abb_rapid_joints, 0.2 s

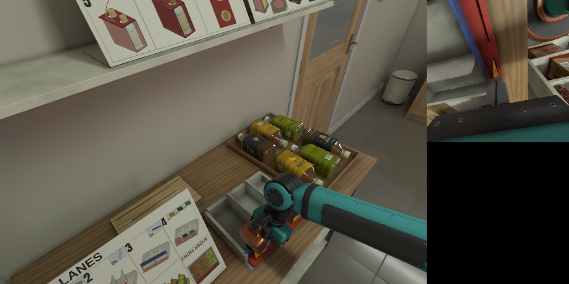R joints 14 -18 123 18 74 -88, 474 -33 69, 10 27 -96, -94 35 0, 1. Camera 393 309 769, 43 -65 -63, -86 -50 -7
MoveAbsJ [13.6,-18.0,122.8,17.5,73.8,-87.6], vmax, fine, tool0;
g_MoveTo 1.3;

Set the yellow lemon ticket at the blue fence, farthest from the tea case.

MoveAbsJ [13.5,-18.0,123.3,17.6,73.3,-87.8], vmax, fine, tool0;
g_MoveTo 0.2;
